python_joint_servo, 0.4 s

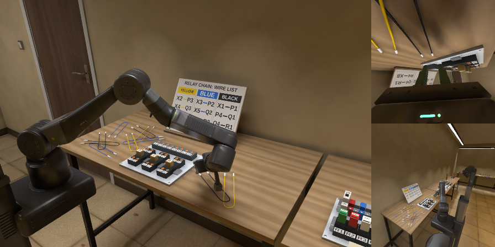R joints 62 69 45 46 94 55, 438 -473 62, 46 65 -60, -81 58 0, 26. Torso joints 473. Base. Camera -372 -1022 677, 73 56 -39, 59 -80 -5
arm.servo_j([1.082, 1.204, 0.788, 0.795, 1.647, 0.958])
arm.gripper.move(0.026)
torso.move(0.473)
base.move(0.000, 0.000, 0.000)

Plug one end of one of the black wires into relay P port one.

arm.servo_j([1.032, 1.252, 0.809, 0.784, 1.589, 0.906])
arm.gripper.move(0.018)
